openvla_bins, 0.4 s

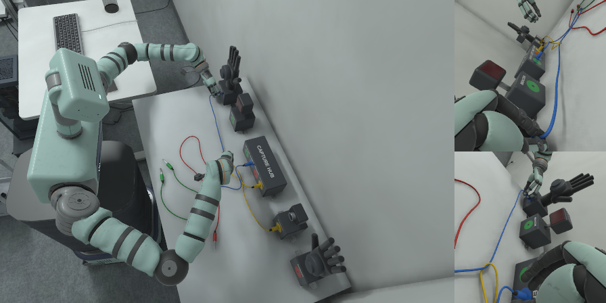R 4 58 1055, 17 46 87, 15 -89 44, 23, tips 13 22 104, 18 57 106, 3 57 106. L -61 -265 1338, 25 64 73, -59 -50 64, 3, tips 14 -32 105, 18 -43 106, 4 -53 105. Base. Camera 1872, 8 -50 -86

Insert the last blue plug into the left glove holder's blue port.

128 128 128 128 128 128 72 128 128 128 128 128 128 128 128 128 132 127 129 128 128 128 0 128 128 128 128 128 128 128 128 128 128 128 128
